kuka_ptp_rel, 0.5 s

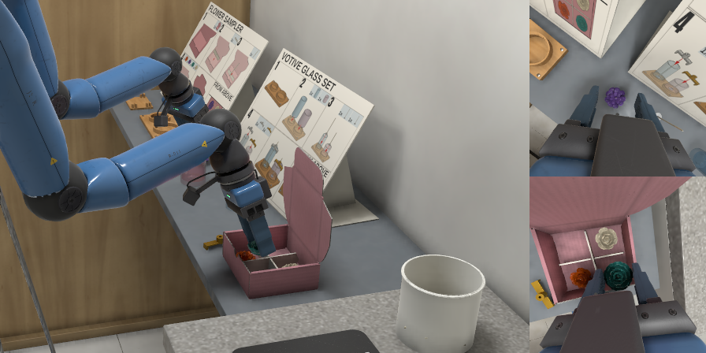R joints -30 12 89 -18 -89 18, 527 -39 85, 34 -17 -93, 14 -96 22, 49. L joints 37 8 90 -1 -68 1, 491 532 74, 39 31 -87, 61 -79 0, 63. Torso joints 800. Base. Camera 219 -1407 848, 20 89 -41, 98 -20 5

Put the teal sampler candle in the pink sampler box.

R: PTP_REL {A1 -3.91, A2 2.21, A3 -9.60, A4 -9.16, A5 2.14, A6 4.02}
R: GRIP(46.9)
L: PTP_REL {A1 -0.02, A2 -0.01, A3 -0.04, A4 -0.02, A5 0.06, A6 0.02}
